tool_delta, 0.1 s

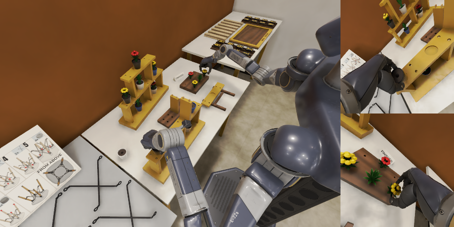R 249 766 1119, -3 100 3, -84 -4 54, 31, tips 15 14 124, 15 75 126, 6 44 67, -10 41 59, -22 40 54. L -71 644 382, 1 100 0, 67 -1 -74, 25, tips 15 -18 124, 15 -71 126, 7 -45 62, -11 -43 56, -22 -42 51. Base. Camera 846, -2 74 67, 100 2 0

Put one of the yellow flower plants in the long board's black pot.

R500501473500500500485t500506499i500494499m500500500r500500500l500500500 L500500501500500500502t500502500i499498500m500500500r500500500l500500500 B500500500
